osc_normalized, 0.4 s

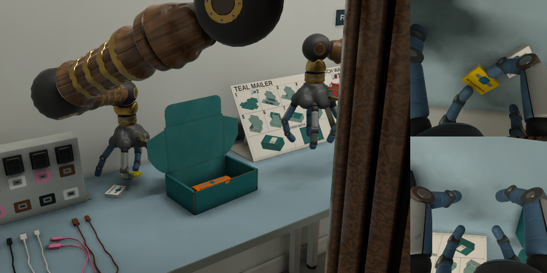R 455 -289 153, 0 0 -100, 63 77 0, 95, tips 0 -57 178, 58 0 178, -1 57 178, -57 0 179. L 769 206 34, 0 0 -100, -80 60 0, 43, tips 0 33 163, 124 0 173, 0 -30 164, -123 0 173. Base. Camera -405 577 590, 82 -46 -34, -50 -87 -4

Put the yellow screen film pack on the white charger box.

[0.000, 0.000, 0.000, 0.000, 0.000, 0.000, 0.02, 0.000, 0.000, 0.000, 0.000, 0.000, 0.000, 0.000, 0.000, 0.000, 0.000, 0.000, 0.000, -0.129, 0.224, 0.006, -0.056, -0.059, -0.148, 0.71, 0.000, -0.008, -0.006, -0.003, 0.000, 0.004, 0.000, 0.018, -0.008, 0.001, 0.000, 0.004, 0.000, 0.000, 0.000]
